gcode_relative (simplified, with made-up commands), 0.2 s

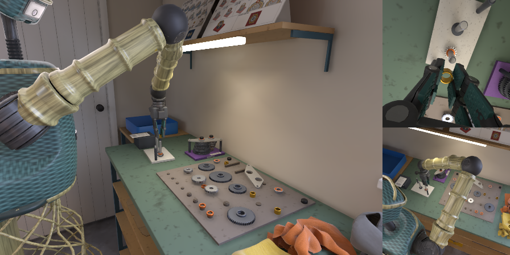R 592 143 151, -1 0 -100, 100 -3 -1, 18. Base. Camera 236 -998 499, 42 87 -26, 90 -43 0

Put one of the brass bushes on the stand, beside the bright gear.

G91 G1 X4.1 Y41.9 Z0.3 A0.0 B0.0 C0.0 S0.0
